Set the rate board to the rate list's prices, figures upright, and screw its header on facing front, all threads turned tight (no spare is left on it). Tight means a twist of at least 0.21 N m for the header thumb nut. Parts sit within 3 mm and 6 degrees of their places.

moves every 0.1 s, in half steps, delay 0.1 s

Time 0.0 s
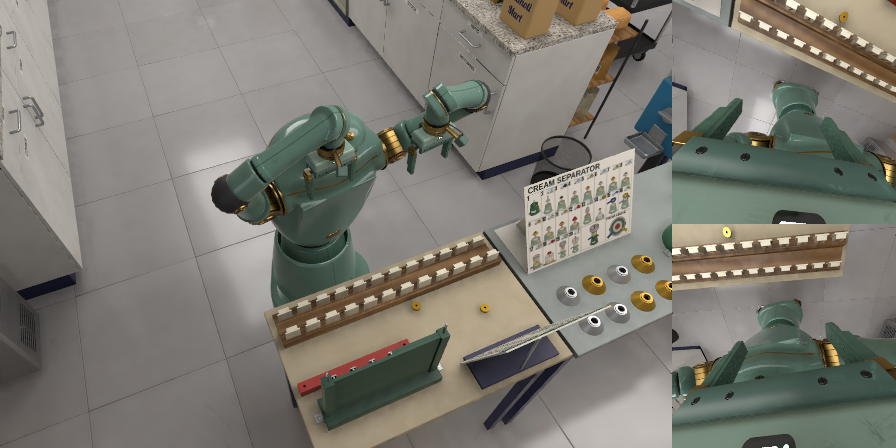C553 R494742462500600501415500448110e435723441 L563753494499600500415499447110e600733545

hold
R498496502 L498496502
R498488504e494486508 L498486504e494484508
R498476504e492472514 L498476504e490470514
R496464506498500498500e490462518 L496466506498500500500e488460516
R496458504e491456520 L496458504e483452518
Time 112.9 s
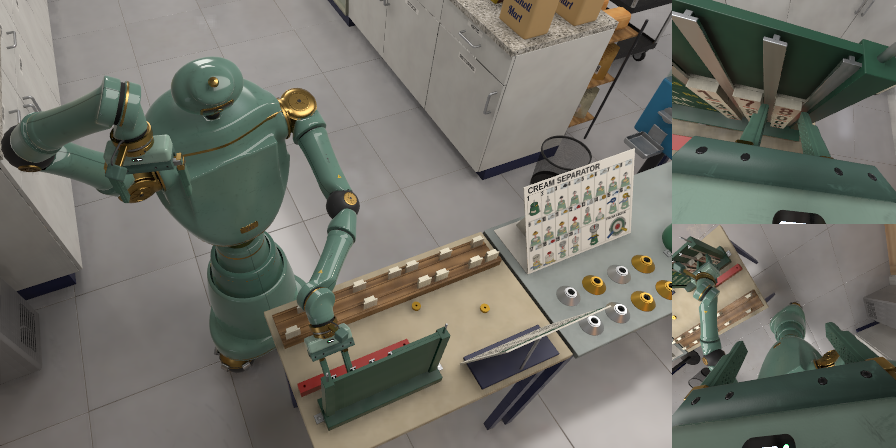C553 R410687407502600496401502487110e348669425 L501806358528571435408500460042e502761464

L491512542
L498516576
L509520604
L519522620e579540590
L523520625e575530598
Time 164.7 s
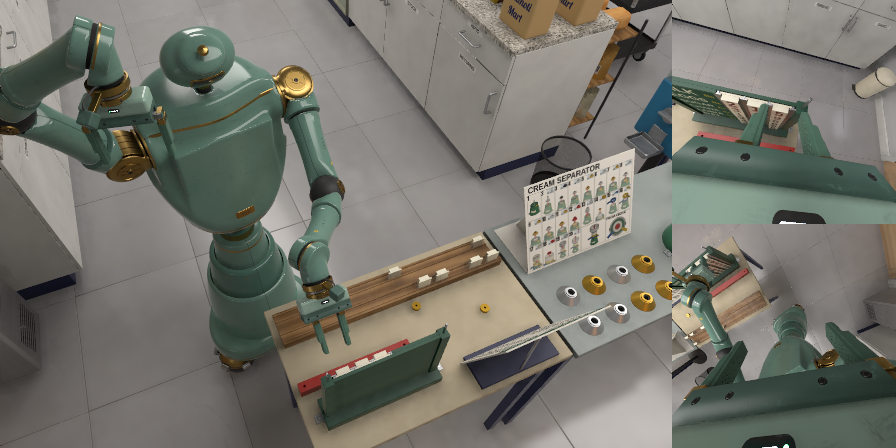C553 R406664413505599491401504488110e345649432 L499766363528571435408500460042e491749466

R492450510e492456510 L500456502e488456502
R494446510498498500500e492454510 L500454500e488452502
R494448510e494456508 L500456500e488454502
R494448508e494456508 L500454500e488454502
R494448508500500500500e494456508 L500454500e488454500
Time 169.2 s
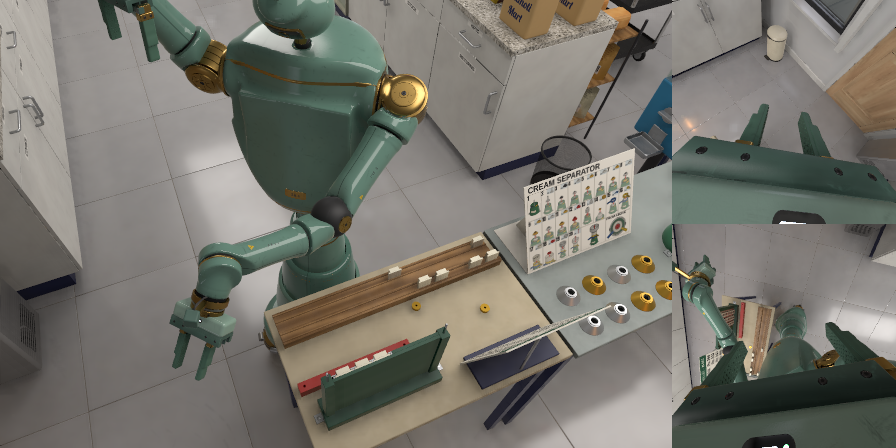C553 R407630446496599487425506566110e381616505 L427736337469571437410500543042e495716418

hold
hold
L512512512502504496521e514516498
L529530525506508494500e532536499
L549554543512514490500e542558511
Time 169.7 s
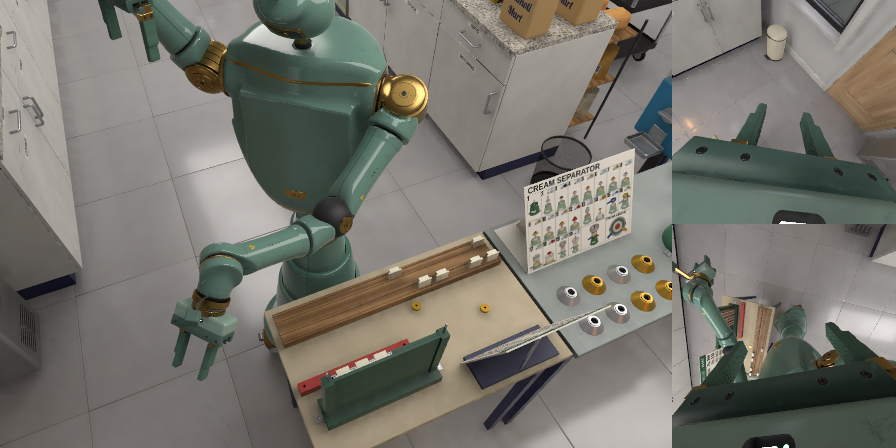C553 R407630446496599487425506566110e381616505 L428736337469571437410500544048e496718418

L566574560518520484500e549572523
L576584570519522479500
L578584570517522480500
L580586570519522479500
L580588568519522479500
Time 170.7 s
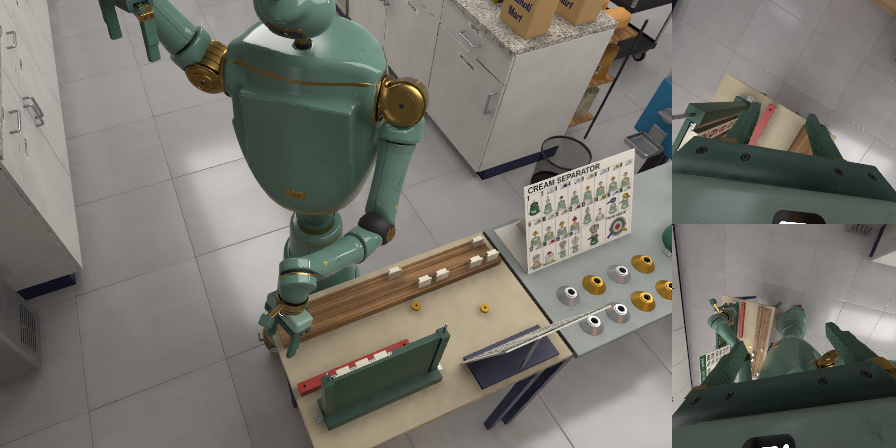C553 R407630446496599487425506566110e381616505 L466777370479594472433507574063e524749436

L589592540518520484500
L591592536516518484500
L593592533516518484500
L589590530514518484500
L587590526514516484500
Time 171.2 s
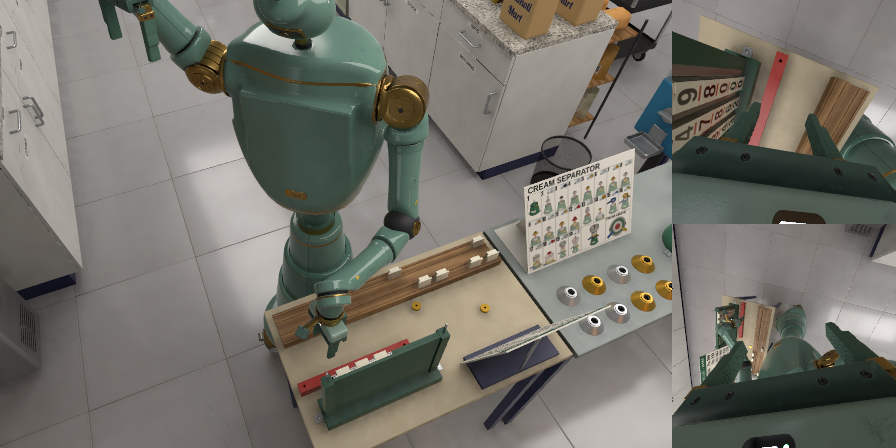C553 R407630446496599487425506566110e381616505 L493804382491599492451503587063e542754443

L566582516510512490500
L544576509506508494500
L524566501
L510550496500502498500
L502528498
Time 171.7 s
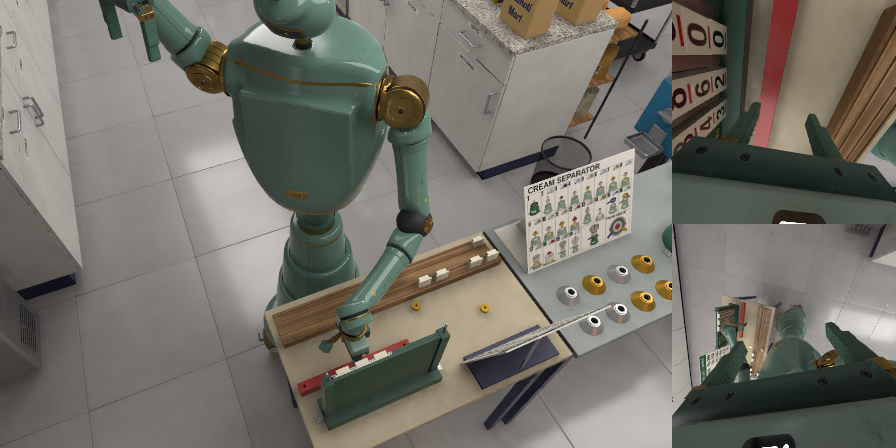C553 R407630446496599487425506566110e381616505 L509825387500600501460499592063e548754444

L500510500
L500502500
hold
hold
hold
Le508496494
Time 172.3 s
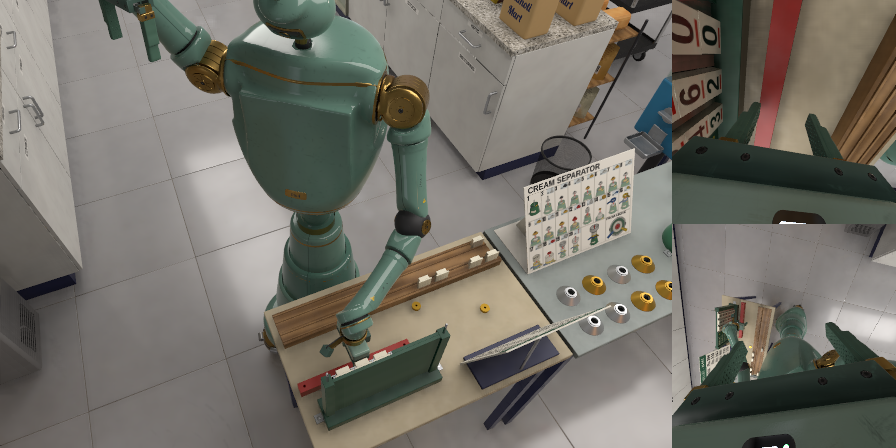C553 R407630446496599487425506566110e381616505 L510831387500600501461499592063e547754443

Le518488484
Le523484477
L502500502e521484477
Le514490486
hold
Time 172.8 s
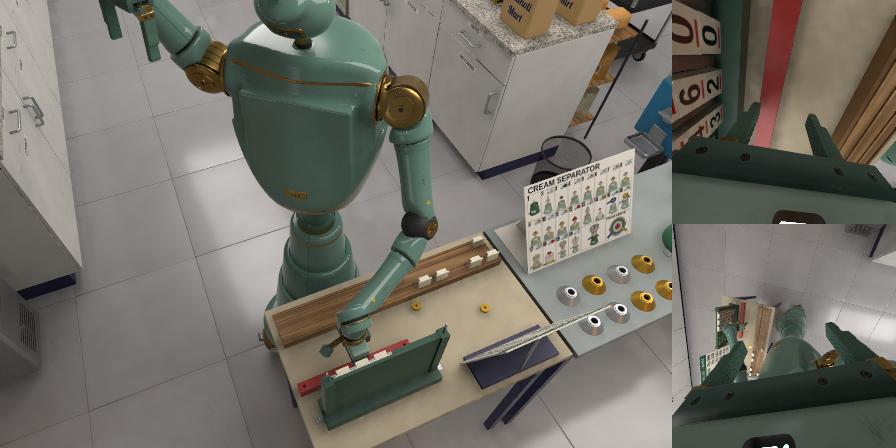C553 R407630446496599487425506566110e381616505 L510831386500600500461500592063e551751439

hold
L506506494502498500500
L510514488
L508526488
L506536492
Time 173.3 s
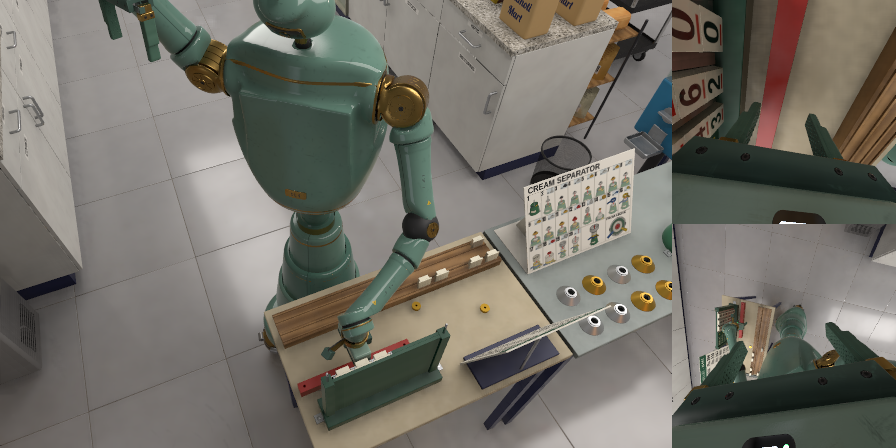C553 R407630446496599487425506566110e381616505 L511832385500600502460499592063e551750437

L504534496
L502524500
L502512500
hold
hold
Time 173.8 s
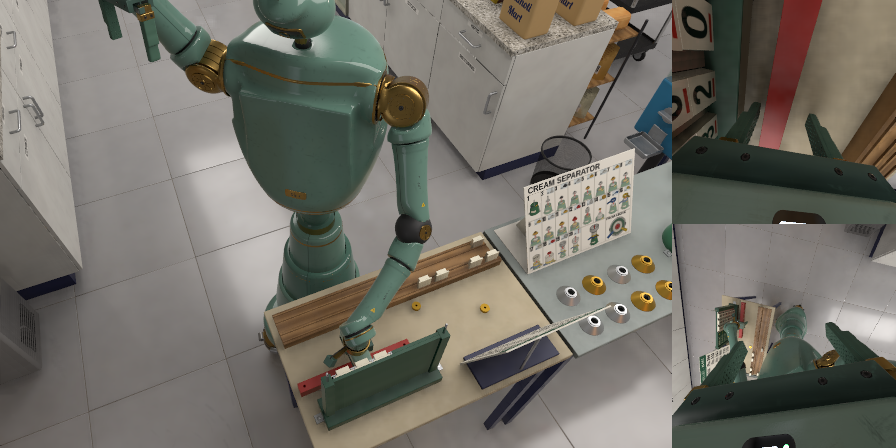C553 R407630446496599487425506566110e381616505 L512840384500600502460499592063e546750436

L500498500500500500460
L500498500500500500460
L500500500500500500460
L500500502500500500477
hold
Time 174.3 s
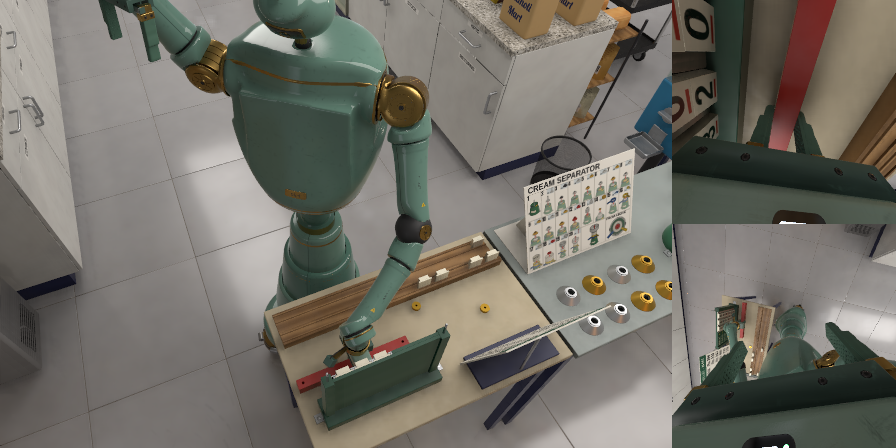C553 R407630446496599487425506566110e381616505 L512840384500600501460499592028e546750436

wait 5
L500502500
hold
hold
hold
L502484500
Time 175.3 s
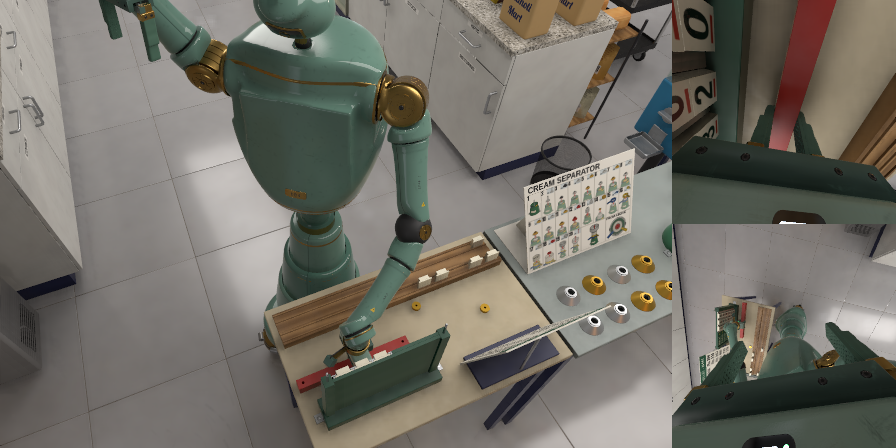C553 R407630446496599487425506566110e381616505 L512840384500600501460499592027e546750436

L502460502
L504424504
L508398508502500502500
L512382510
L514380512
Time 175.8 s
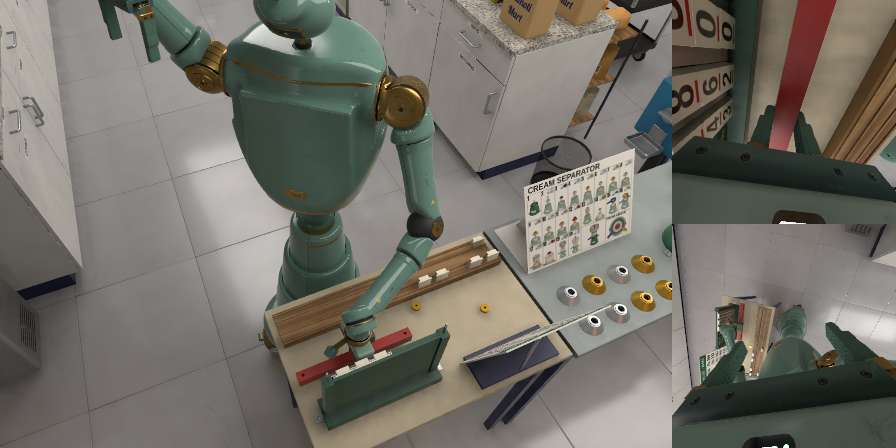C553 R407630446496599487425506566110e381616505 L512828384500600501460499592027e555749438

L514378508
L516380502
L522378491
L525380481
L529386467
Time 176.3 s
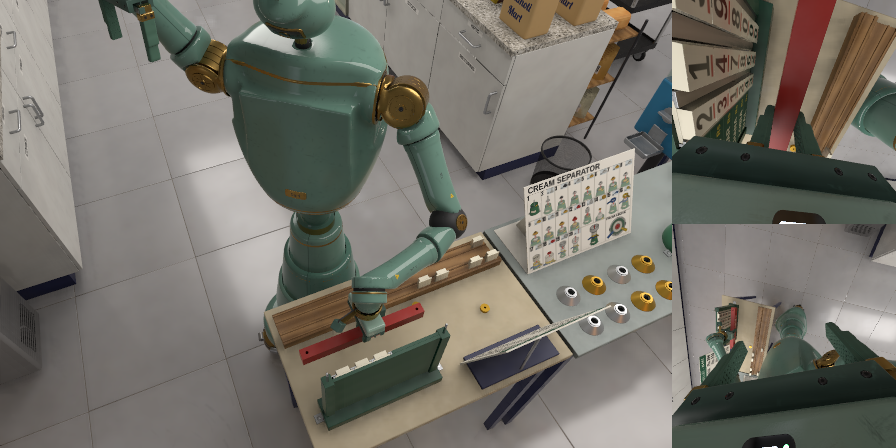C553 R407630446496599487425506566110e381616505 L517791385499600501460499592027e568742434

L531392457
L533400447e515440450
L534418439e503450458
L532452435e491468468
L528484441e481488481
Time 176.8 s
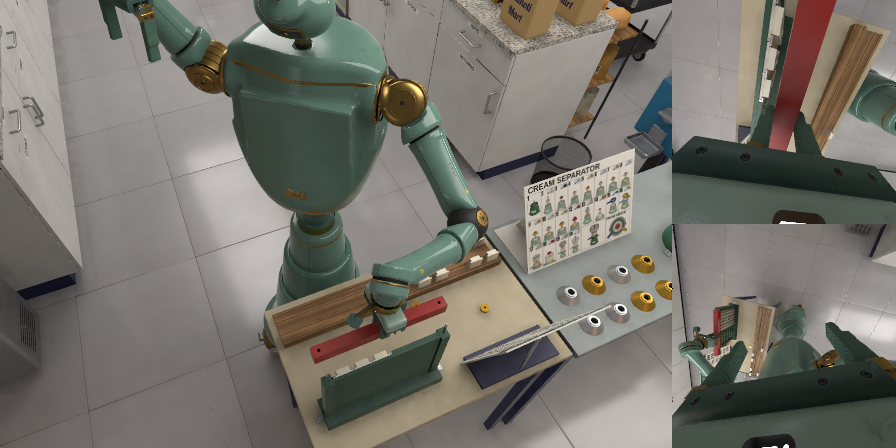C553 R407630446496599487425506566110e381616505 L525764372499600502460498592027e574727422

L517504462
L506512486
L500512500
L500504502
hold
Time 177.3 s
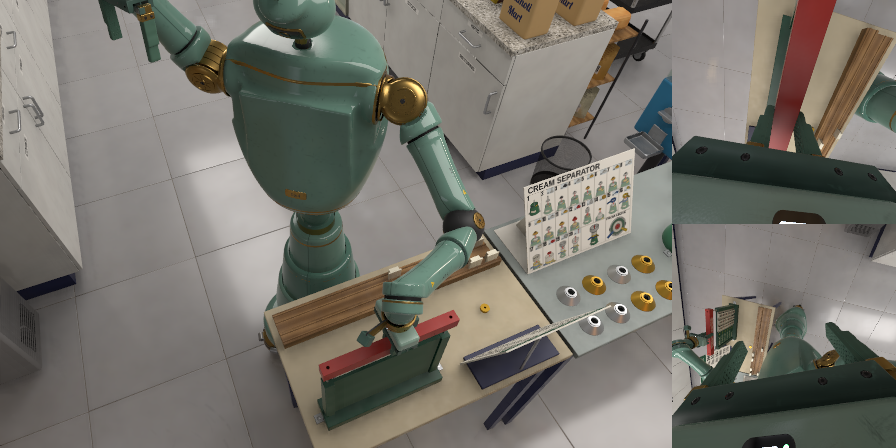C553 R407630446496599487425506566110e381616505 L529764364499600502460498591027e570726419

hold
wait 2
L498500502
L496504504
L498506502
L500506500
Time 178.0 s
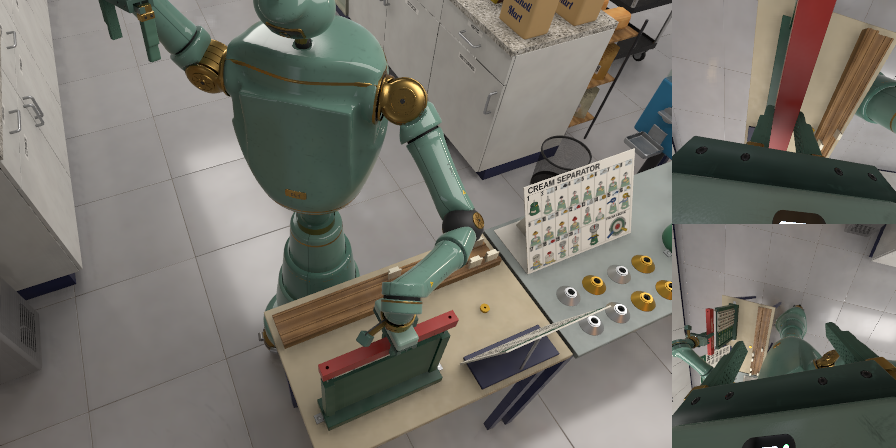C553 R407630446496599487425506566110e381616505 L529765364499600502460498591027e570727420

L500508502
L500506502
L498504502
L498502500
hold
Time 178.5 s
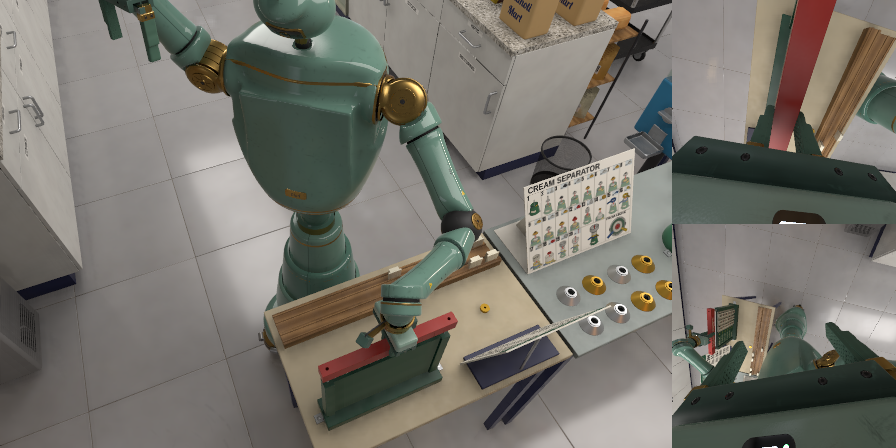C553 R407630446496599487425506566110e381616505 L529767364499600502460498591027e570728420

hold
hold
hold
L500512502
L500526502
L500534502
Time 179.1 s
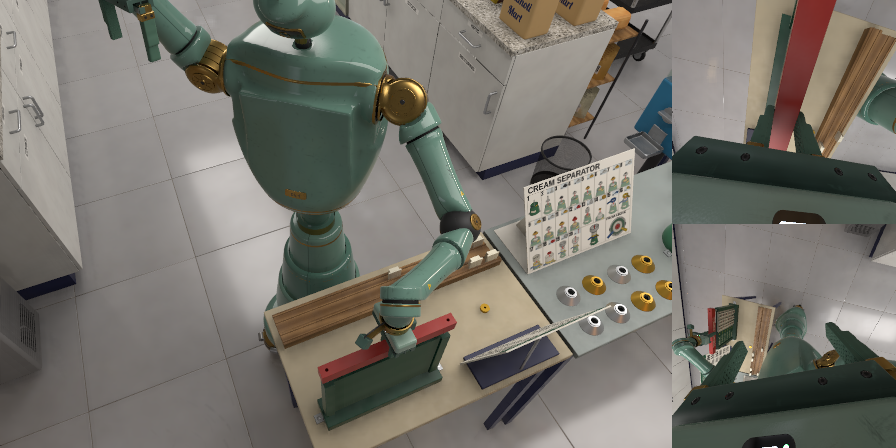C553 R407630446496599487425506566110e381616505 L529770364499600502460498592027e569729421

L500536502
L500528500
L500518500
L500508502
L500502502500500498519
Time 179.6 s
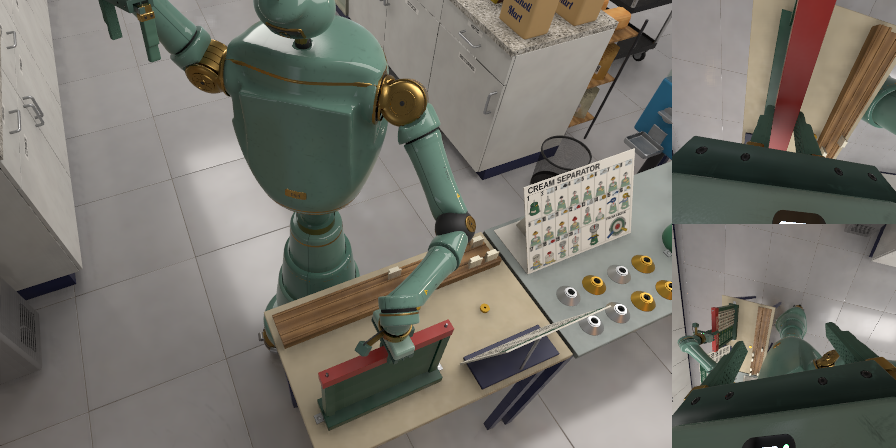C553 R407630446496599487425506566110e381616505 L529777365499600502460498592027e567733423

hold
L500500500
hold
hold
hold
L500480500
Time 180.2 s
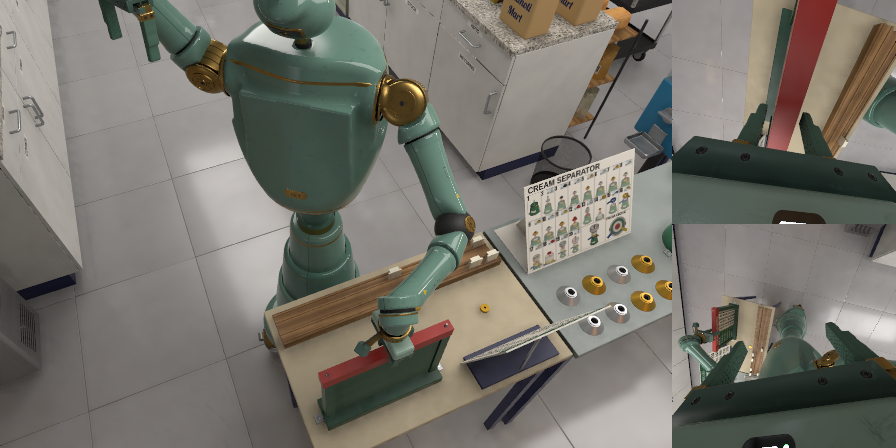C553 R407630446496599487425506566110e381616505 L529778365500600502460498592046e567733423

L500458504498498500500e510488494
L501442524498488500500
L501438550500474500500
L502462586502458500500
L505496614502444500500e573482542
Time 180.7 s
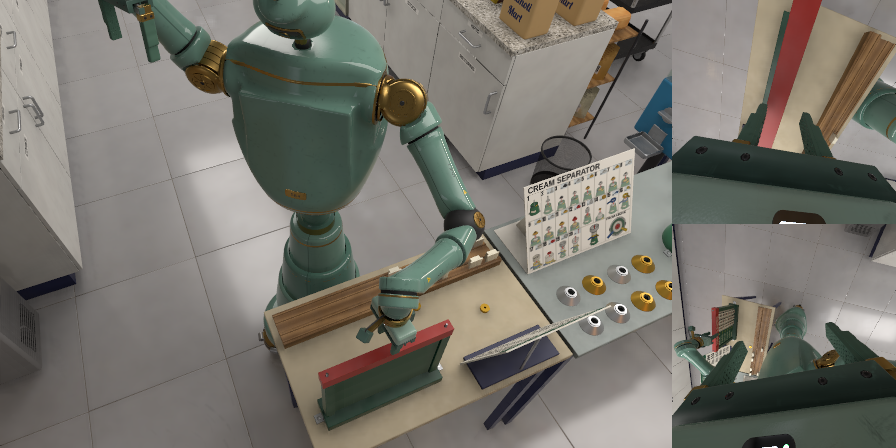C553 R407630446496599487425505566110e381616505 L528768368500600500454500589046e573728423

L511528624502434500500e570496560
L519548614502430502500e562500566
L530574589504432502500e552508573
L540596565504436500500e538518575
L547604545502442500500e526520573
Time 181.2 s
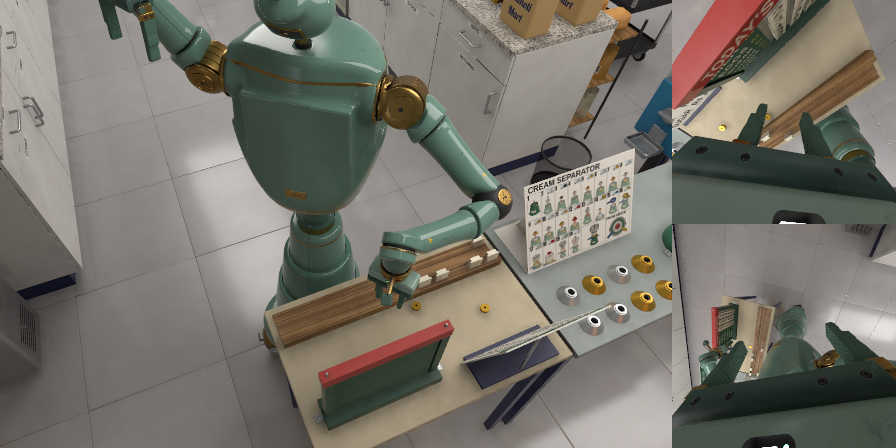C553 R407630446496599487425506566110e381616505 L532774398500600499410501544046e591726439

L549608539502446500500e520520571
L551602545500450500500e518514570
L556596554500450500500e520508571
L560588566500450498500
L560580572498454498500
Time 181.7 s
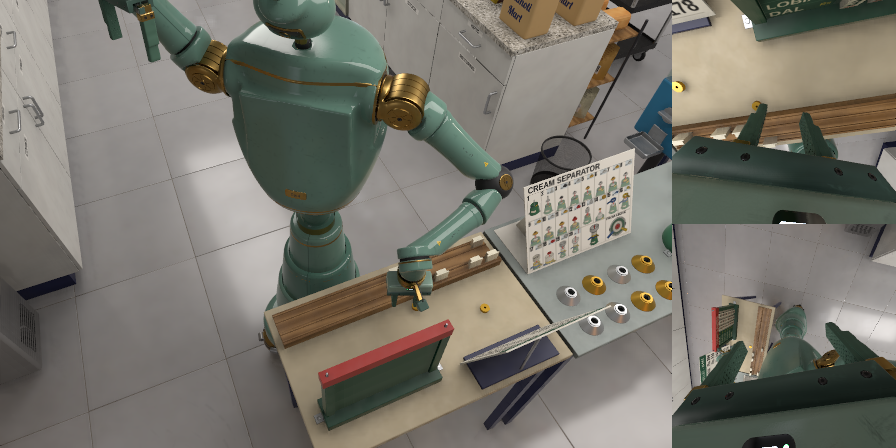C553 R407630446496599487425506566110e381616505 L547803412501600501400501493046e597731459

L554578573498462500500
L546576565500468500500
L529576543500480500500
L515574524500490500500
L504552508
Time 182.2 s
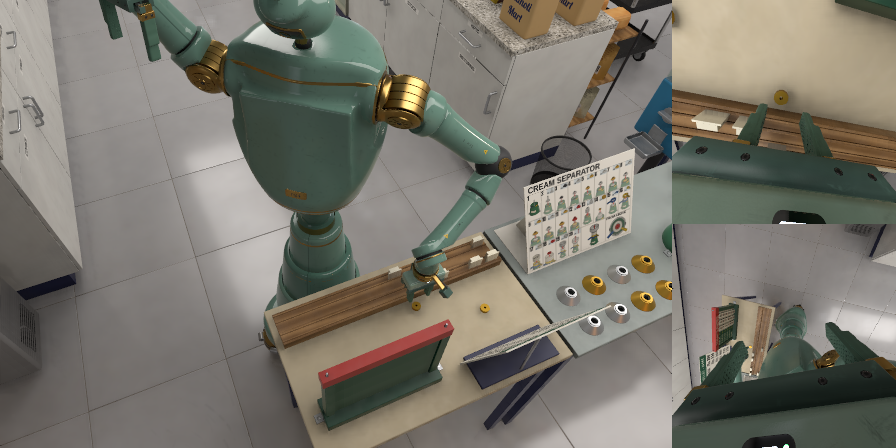C553 R407630446496599487425506566110e381616505 L560825429502600501408502461046e598732475

L502530502
L500514500
L500504500
L500500500
hold
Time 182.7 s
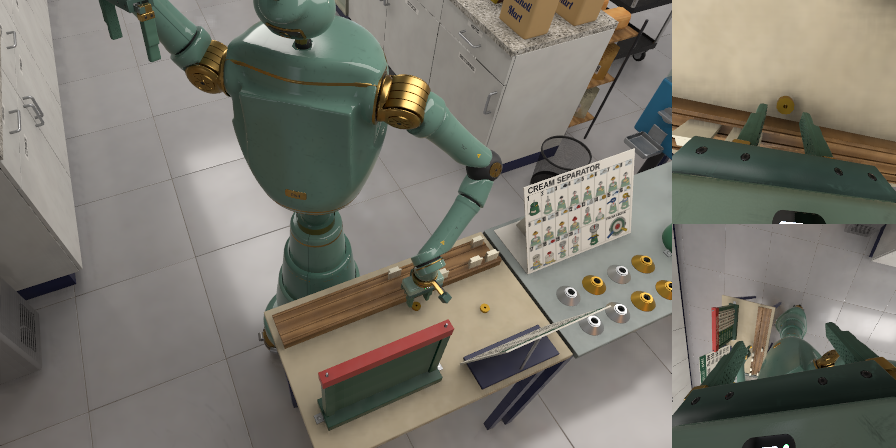C553 R407630446496599487425506566110e381616505 L561833431502600501408502460046e595736476

hold
L500516496
L500532494
L500538496498500498500
L500534498
L500520502500500500500
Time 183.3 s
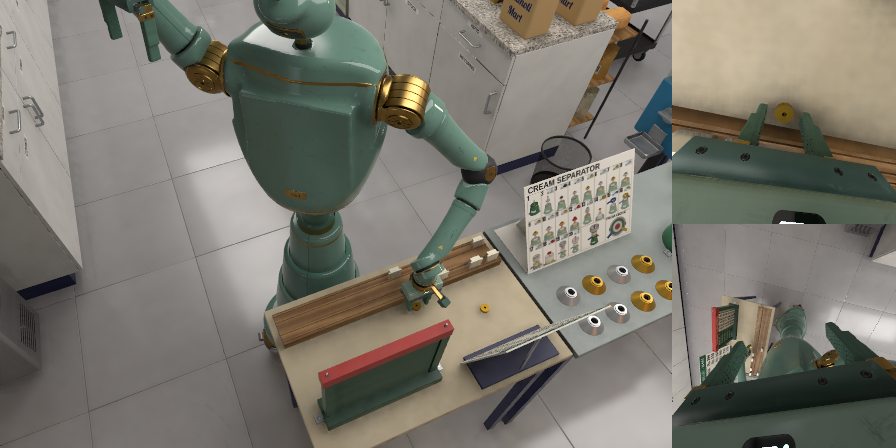C553 R407630446496599487425506566110e381616505 L561838430502600501408502460046e591740476

L500506500
hold
hold
L500500502500500500469
hold
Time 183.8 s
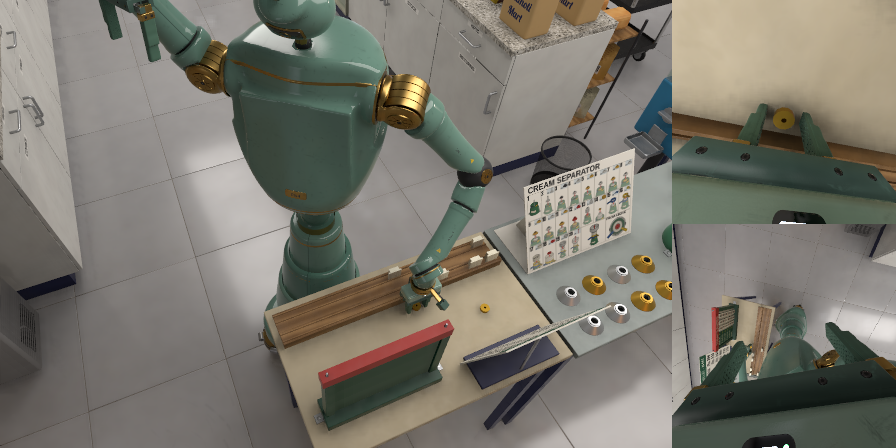C553 R407630446496599487425506566110e381616505 L561842430502600501408502460046e590741475

hold
hold
hold
hold
L500480500
L500458500
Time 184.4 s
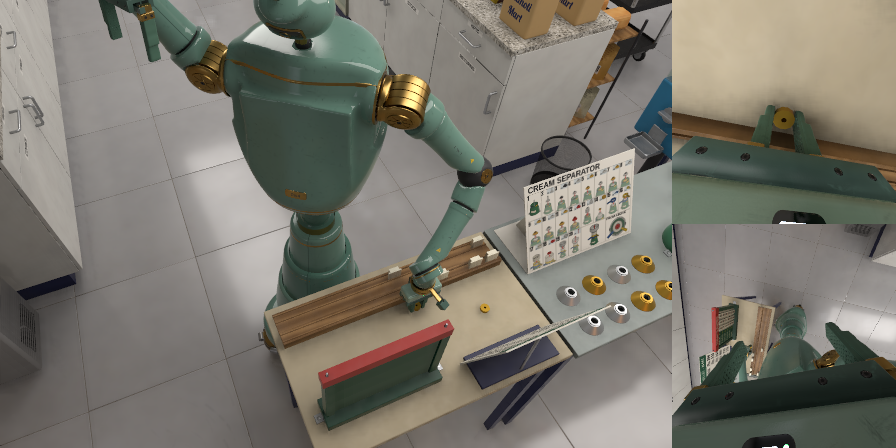C553 R407630446496599487425506566110e381616505 L561842430502600501408502460026e590741476

L494428500
L488402502
L484386500
L482386492
L485386474
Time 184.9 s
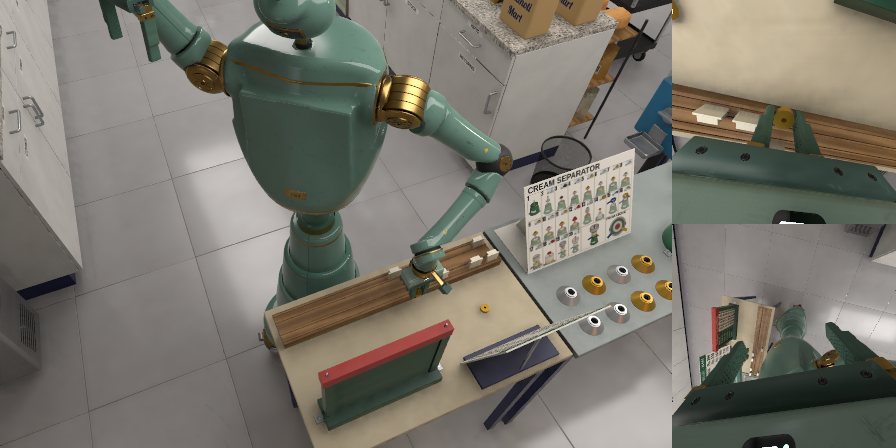C553 R407630446496599487425506566110e381616505 L558817429502600499408502460026e600730475

L491390458e527450453
L498396444e521450445
L504400434e516446440
L508398428e512442438
L508402428
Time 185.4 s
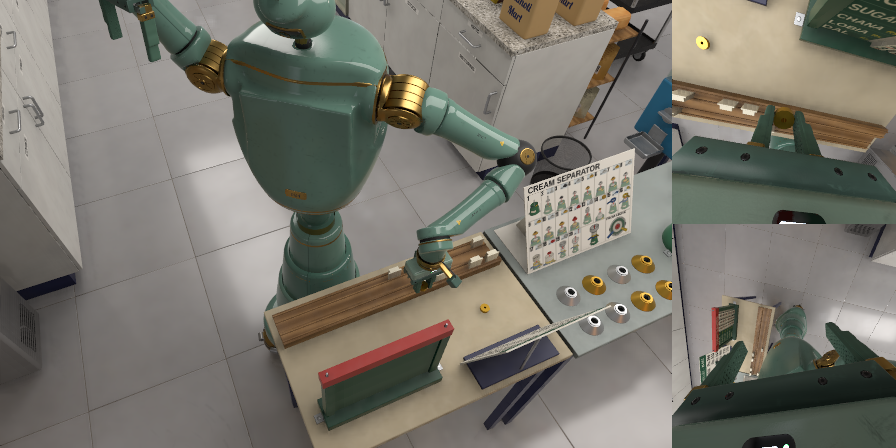C553 R407630446496599487425506566110e381616505 L557788414502600500408502460026e607715462

L508404424
L512412420
L519428405
L523454399
L521478407e463546457
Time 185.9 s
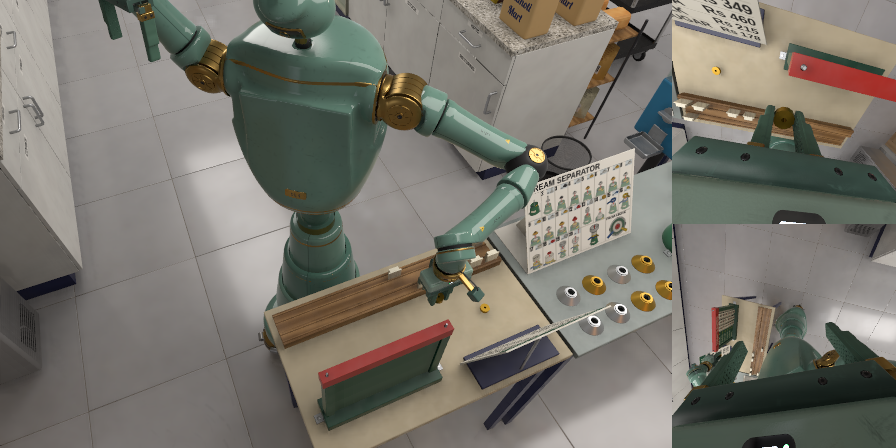C553 R407630446496599487425506566110e381616505 L561765391501600500408501460026e607705448

L518498427
L509512460
L504516488
L502512500
L500506502
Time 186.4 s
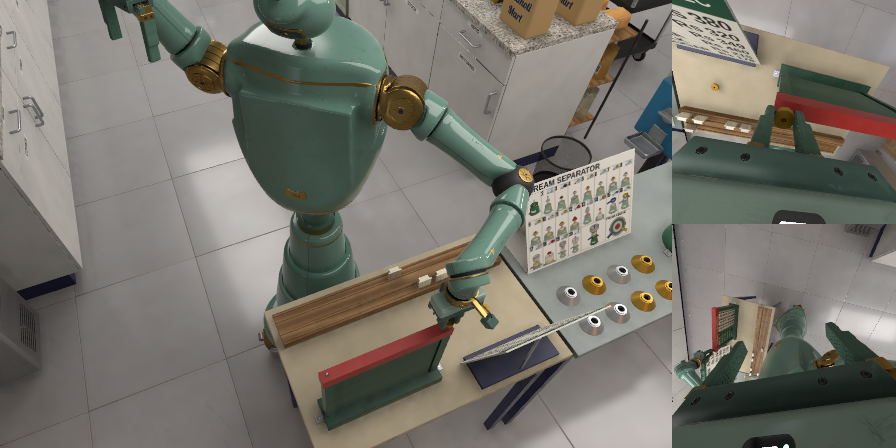C553 R407630446496599487425506566110e381616505 L564766378502600501408502460026e600714440

hold
hold
hold
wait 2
L500502500
L498506500
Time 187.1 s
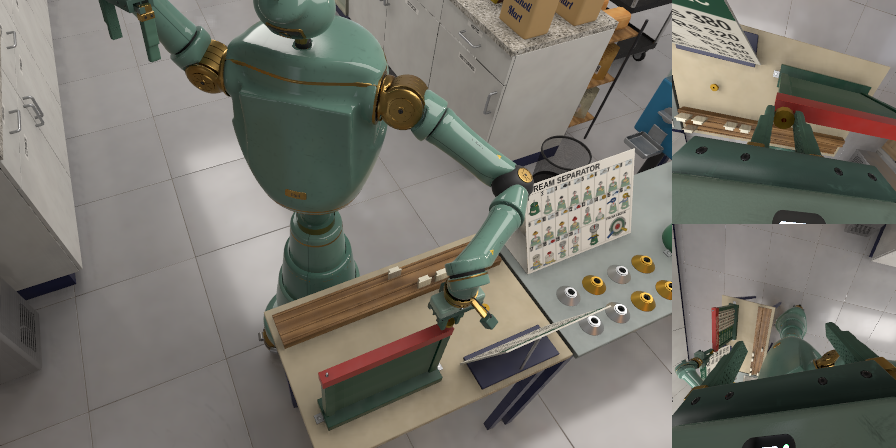C553 R407630446496599487425506566110e381616505 L564767379502600500408502460026e600714440

L498508500
L498508502
L500510502
L500510502
L500510500
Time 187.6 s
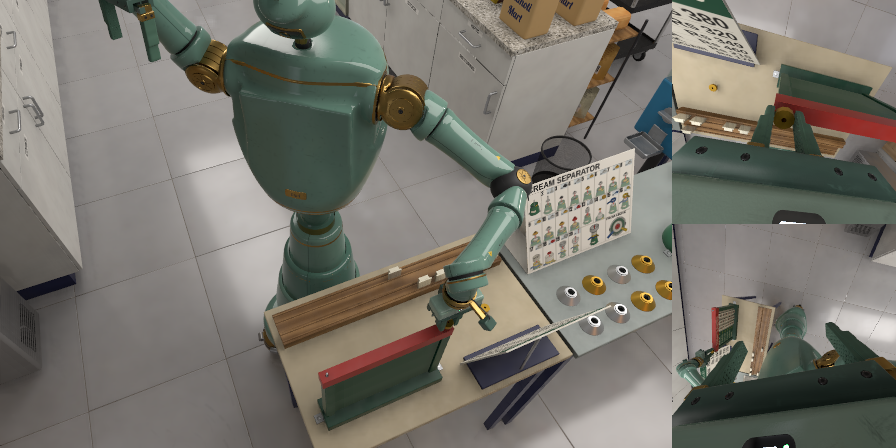C553 R407630446496599487425506566110e381616505 L564769379502600500409502460026e599716441

L500508498
L500498500
hold
hold
hold
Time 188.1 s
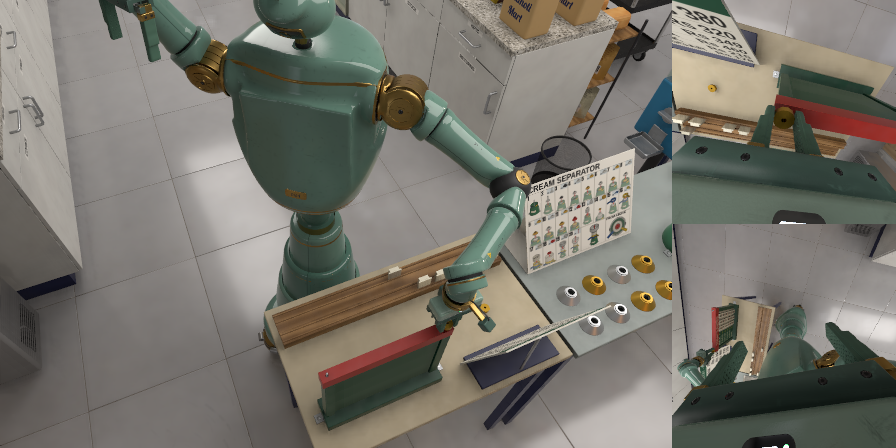C553 R407630446496599487425506566110e381616505 L564771379502600501408502460026e599716441

hold
hold
L500498500500506500500
L500498498500546500500
L500498498500588498500
L500498500500604498500e494516504
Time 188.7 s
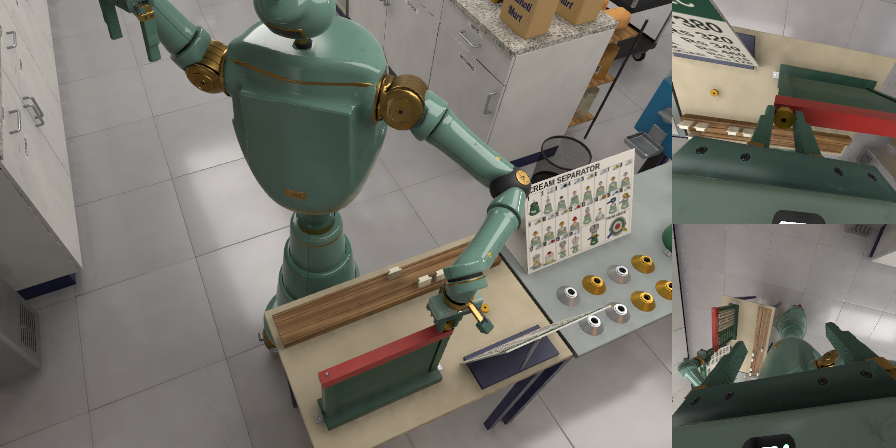C553 R407630446496599487425506566110e381616505 L564771379501600501403502474026e599716441

L500498500500610498500
L500498500500610498500
L500498500500610498500e492514502
L500498500500610498500
L500498500500608498500e492516504
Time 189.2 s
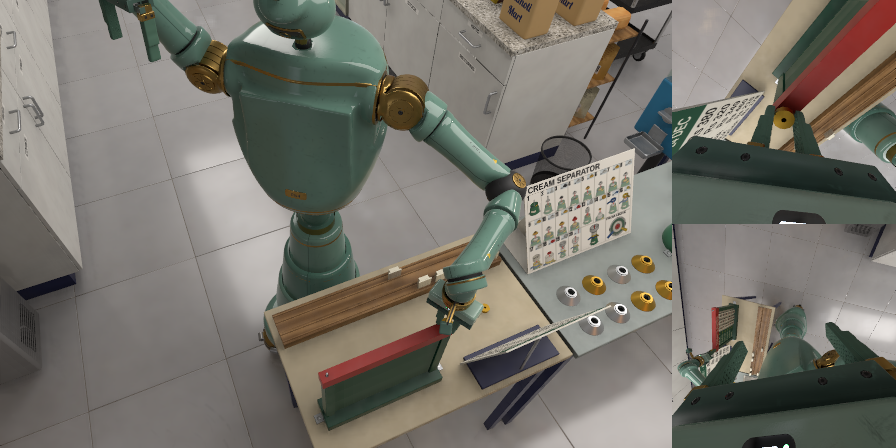C553 R407630446496599487425506566110e381616505 L564771379502600501428501569026e597720442

L500498498500608500500
L500498498500608500500e490518504
L502498498498610498500
L502498498498610498500e490516504
L502498498500608498500
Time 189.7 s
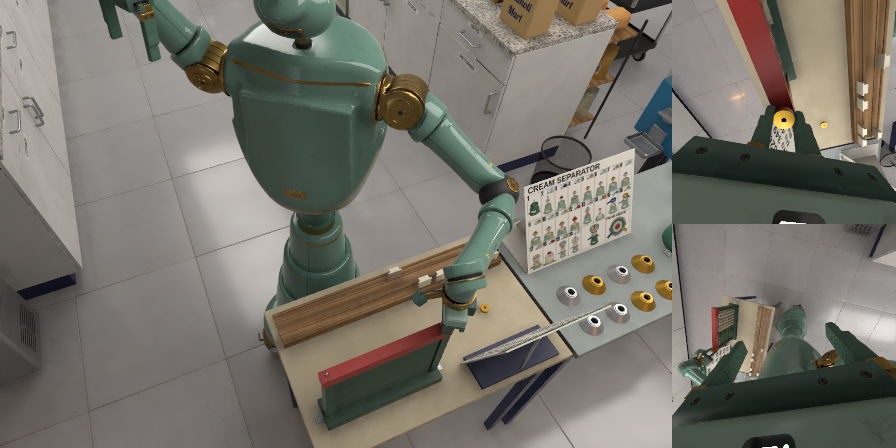C553 R407630446496599487425506566110e381616505 L564771379502600501513499599026e595725442

L502496498500608498500e486518500
L502496496500608500500
L502496496500610498500
L502496496498610498500e486518500
L500496496498610498500
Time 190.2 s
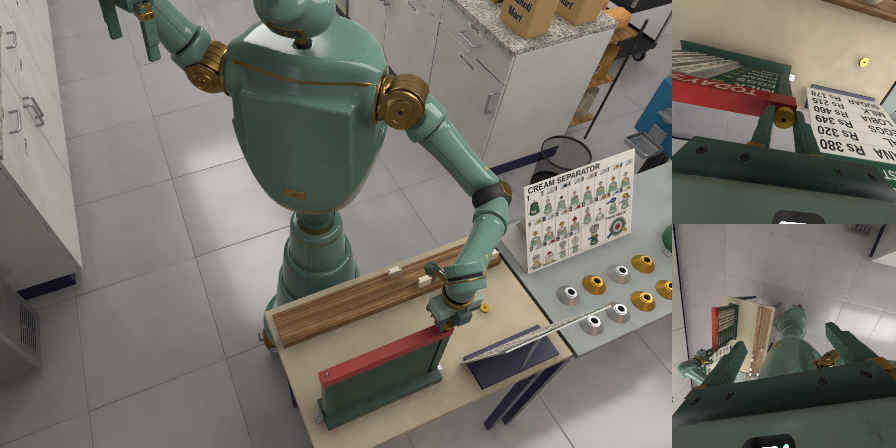C553 R407630446496599487425506566110e381616505 L564771379502600501596498529026e591729443

L500496494498608498500e482520500
L500496494498608498500
L500496494498610498500e480520501
L500496494498594498512
L500496494498516500500
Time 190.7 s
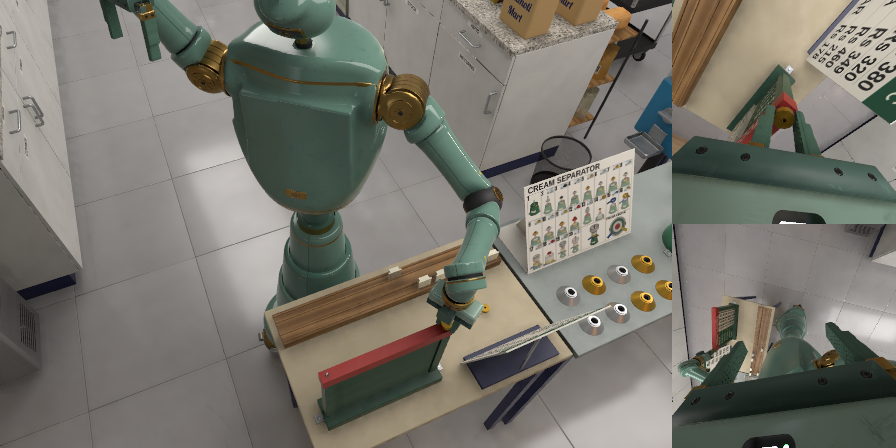C553 R407630446496599487425506566110e381616505 L564771379502600501573499431026e587734443

L500500498500436500500e508492500
L500500502500400500500
L500498502498394500500e516484502
L500498502498394500500
L500500502500392502500e514484500
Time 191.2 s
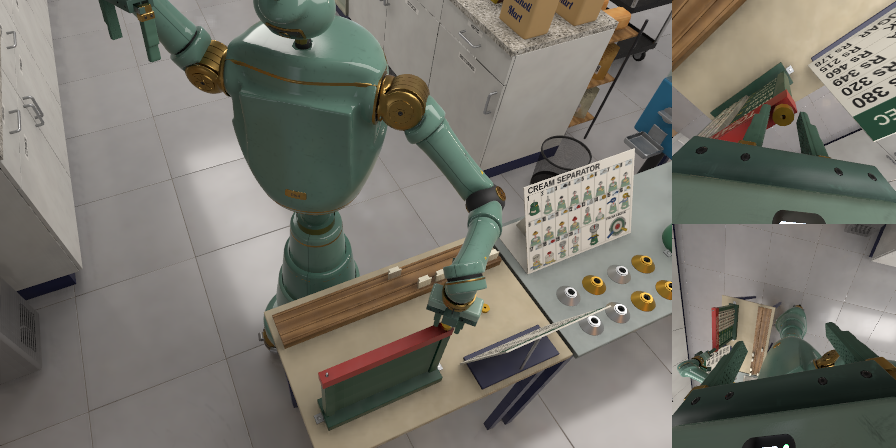C553 R407630446496599487425506566110e381616505 L564770378502600500596498472038e589732443

L500500502500394502500
L500500502500392502500e514484500
L500500502498392500500
L500500502500392500500e512484498
L500498500500392502500
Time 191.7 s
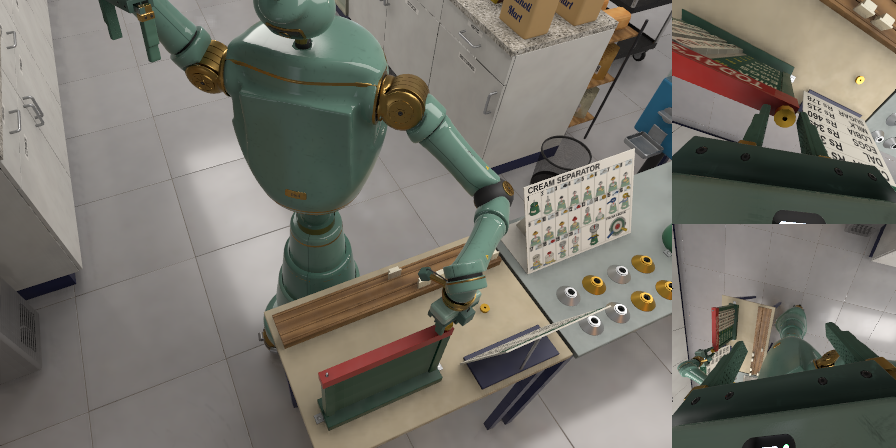C553 R407630446496599487425506566110e381616505 L564771379502600500574498567038e593727443

L500498500500394502500e510486498
L500500500500394500500
L500498500500394500500e508486498
L500498500498394502500
L498500502498394502500
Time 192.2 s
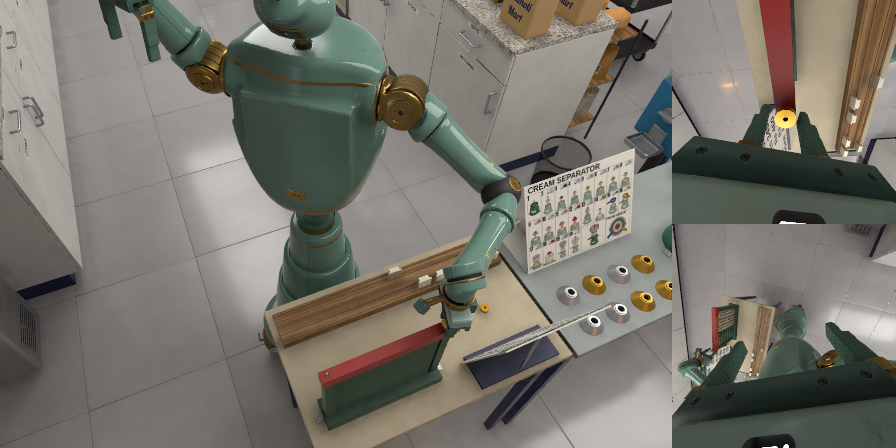C553 R407630446496599487425506566110e381616505 L564771379502600500491500600038e596723442

L500500502500394500500e506486496
L500498500500392502500
L500500500500394502500e506488498
L500500500500394502500
L500498502500392500500e506488498
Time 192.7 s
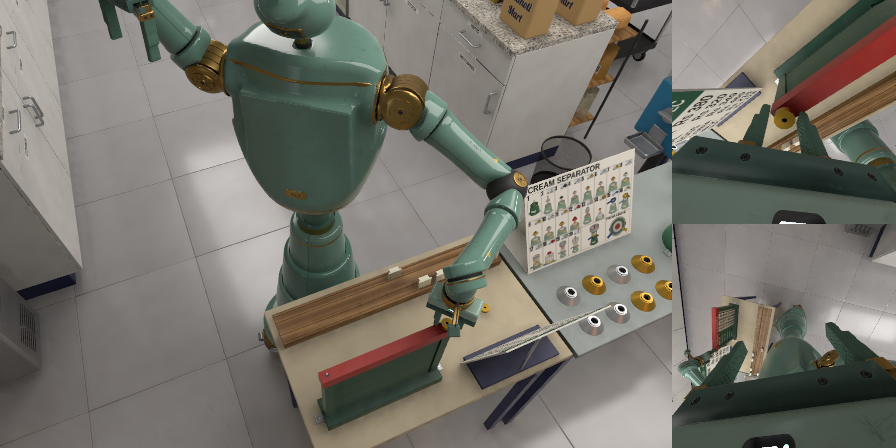C553 R407630446496599487425506566110e381616505 L564771379502600500407502536038e598719441

L500498502500394500500
L500500500500394502500
L500498500498394502500e504490498
L500498500498394500500
L500500502500394500500
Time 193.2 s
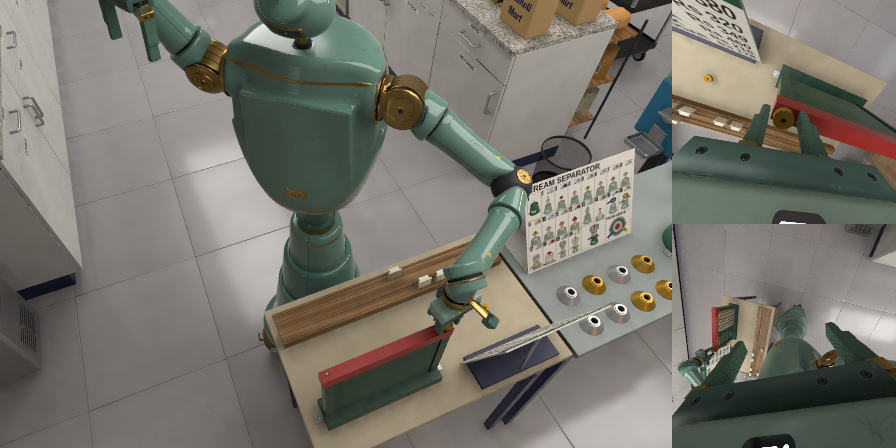C553 R407630446496599487425506566110e381616505 L564770379502600500421502439038e599715441

L500500502500392502500e504490498
L500498500498408502477
L500498500500484500500
L500498500500564500500
L500500498500600500500e496514504
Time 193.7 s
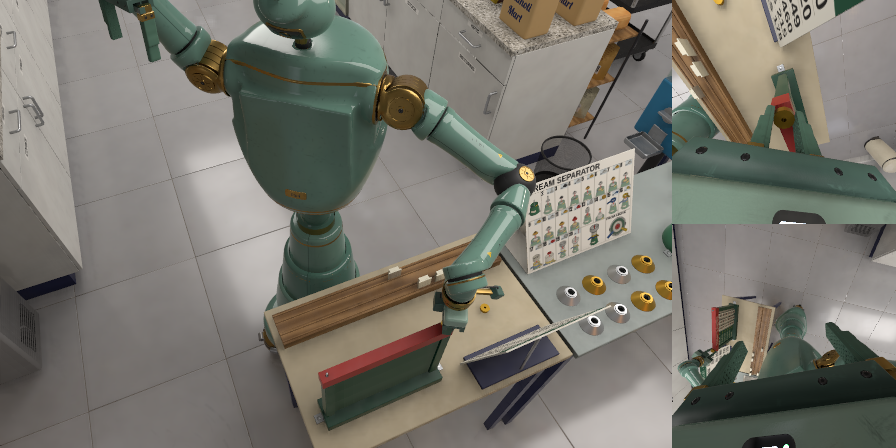C553 R407630446496599487425506566110e381616505 L564771379502600500481501402026e600713440

L500498498500608498500
L500498500500608500500
L500498500500608500500e494514502
L500498500500606498500
L500498498500606498500
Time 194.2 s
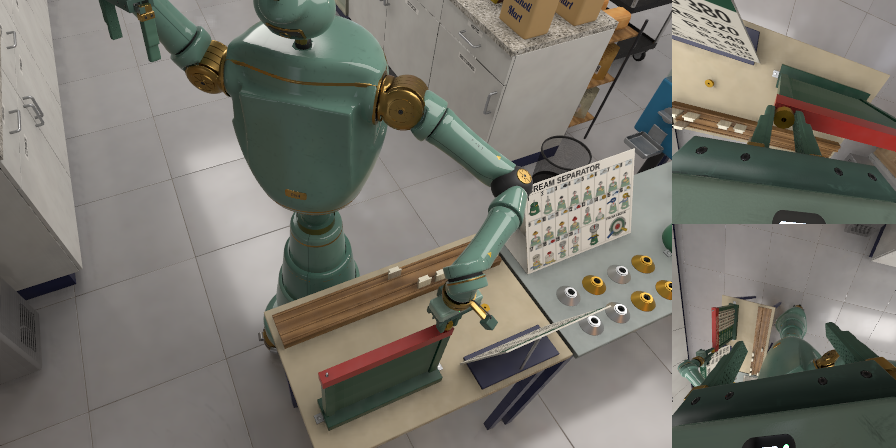C553 R407630446496599487425506566110e381616505 L564771379501600500407501463026e599716441

L500498498500606498500e492514500
L500498498500608498500
L500498498500608498500e490516502
L502498498500606498500
L502498498500606498500
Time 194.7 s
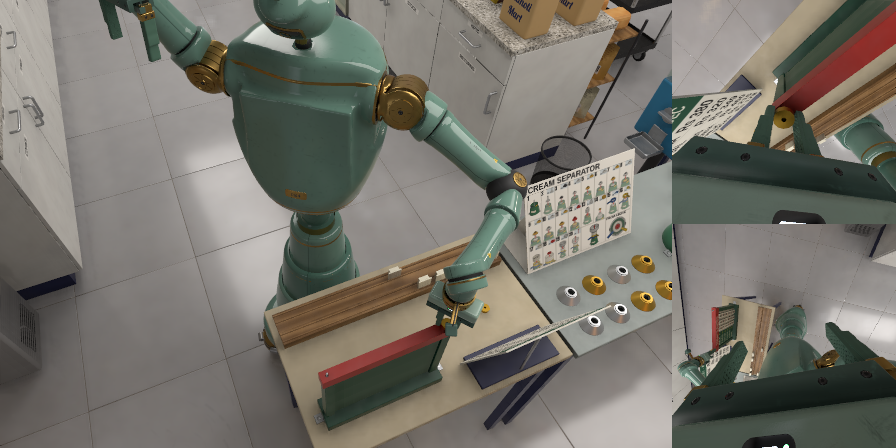C553 R407630446496599487425506566110e381616505 L564771379501600500419501559026e597720442

L502498498498608498500e492516502
L502498498498606498500
L502498498498608498500e488518502
L502498496498606498500
L500498496498606498500e488518502
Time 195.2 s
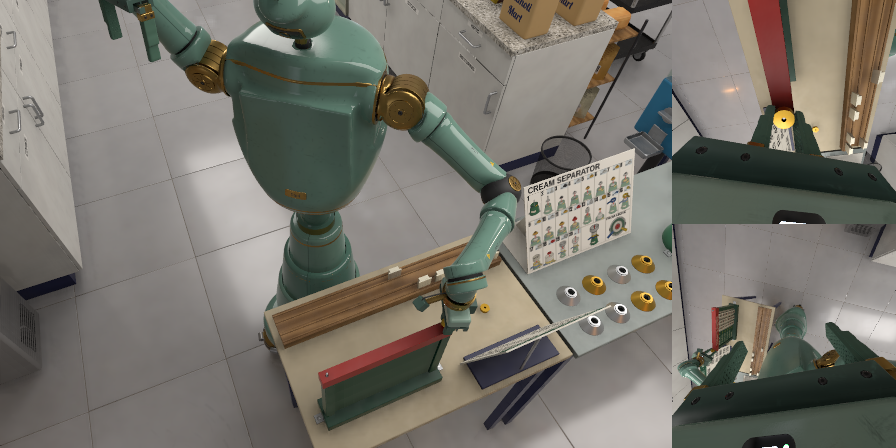C553 R407630446496599487425506566110e381616505 L564771379501600501498499600026e595724442

L502496496498606498500
L500496496498606498500e488518502
L500496496498606498500
L500496496498606500500e486518502
L500496496498608500500
